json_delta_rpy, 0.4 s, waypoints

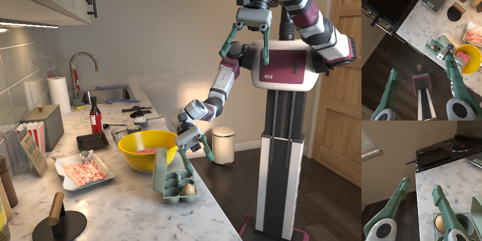R 686 -105 152, 70 65 -28, 47 -72 -51, 52. L 586 -17 436, 38 -11 -92, 8 -99 15, 100. Camera 1312 206 512, -82 -48 -32, -50 87 -3

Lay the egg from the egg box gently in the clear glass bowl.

{"right": {"position": {"x": -4.2, "y": -19.1, "z": -40.1}, "rotation": {"roll": -28.2, "pitch": 10.6, "yaw": 5.1}}, "left": {"position": {"x": -0.1, "y": 0.3, "z": 0.1}, "rotation": {"roll": 0.1, "pitch": 0.4, "yaw": -0.5}}}
